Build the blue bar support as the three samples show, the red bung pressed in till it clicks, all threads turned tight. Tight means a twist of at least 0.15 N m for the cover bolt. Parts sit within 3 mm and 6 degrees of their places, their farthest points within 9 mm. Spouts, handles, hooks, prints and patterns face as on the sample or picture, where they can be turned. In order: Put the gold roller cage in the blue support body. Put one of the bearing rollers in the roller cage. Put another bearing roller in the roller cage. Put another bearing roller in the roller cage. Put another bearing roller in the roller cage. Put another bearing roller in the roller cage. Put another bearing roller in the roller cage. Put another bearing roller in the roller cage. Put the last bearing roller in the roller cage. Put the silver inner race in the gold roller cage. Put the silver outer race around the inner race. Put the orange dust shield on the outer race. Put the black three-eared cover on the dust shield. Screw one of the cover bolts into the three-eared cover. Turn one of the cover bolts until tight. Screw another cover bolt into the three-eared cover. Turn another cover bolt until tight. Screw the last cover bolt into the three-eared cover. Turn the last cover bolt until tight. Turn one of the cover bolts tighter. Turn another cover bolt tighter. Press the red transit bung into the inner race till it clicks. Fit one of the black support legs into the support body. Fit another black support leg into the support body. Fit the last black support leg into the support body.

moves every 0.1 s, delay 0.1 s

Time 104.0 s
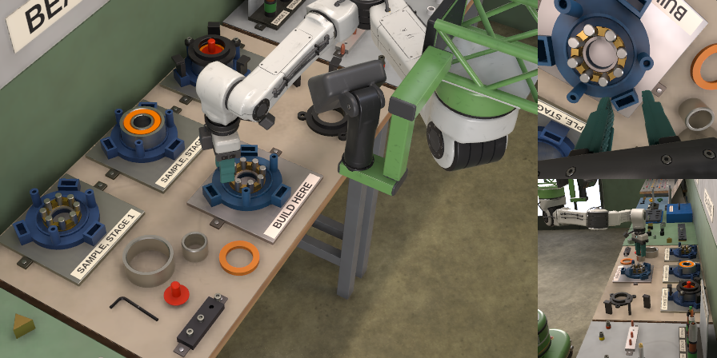C547 R476820549500600500524500403041e546744595

R477507449e458507476
R479511451e460511474
R482516459e467515477
R486518468e475514481
R492517481e484512487
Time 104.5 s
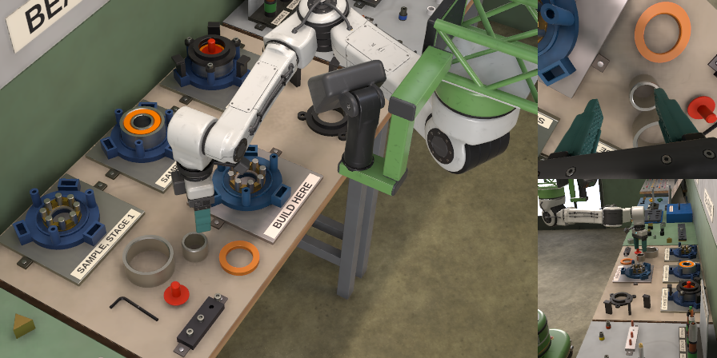C547 R464824523500600500524500403064e524748582

R496513491e492509493
R499506497
R500502499
hold
hold
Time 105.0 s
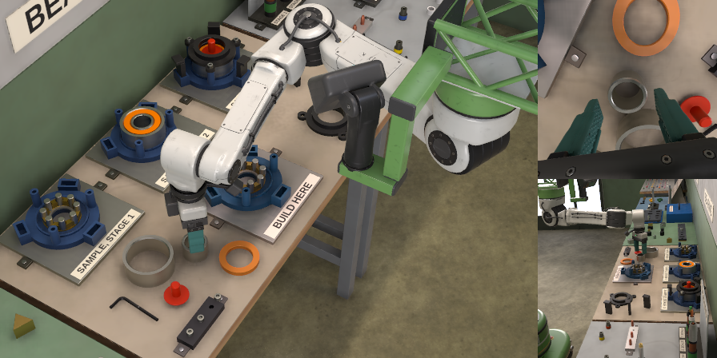C547 R462830517500600500524500403064e520752578

R501502500
R501506500
R501511500
R500513500500500500482
R500512500
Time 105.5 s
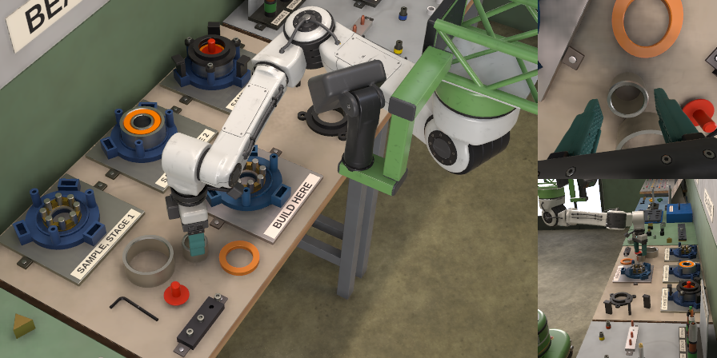C547 R462833518500600500524500403064e520753578

R500508500
hold
hold
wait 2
R500495500500500500493
R501489500500500500504
